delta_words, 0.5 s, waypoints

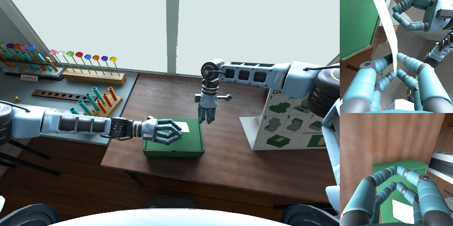R 153 507 328, 0 94 -35, -2 -35 -94, 0, tips 19 -5 131, 19 8 131, -19 6 132, -19 -6 132. L 31 458 238, 99 9 -6, 11 -91 41, 0, tips 19 5 130, 19 -5 131, -19 -3 131, -19 7 131. Base. Head 0 54. Camera 634, 0 81 59, 100 0 0

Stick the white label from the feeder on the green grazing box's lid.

R left 4 up 1 away 1 tipaway 0t500502498i500496498m500495497r500504497 L right 1 down 2 away 2t500483491i502528480m500527481r500474483
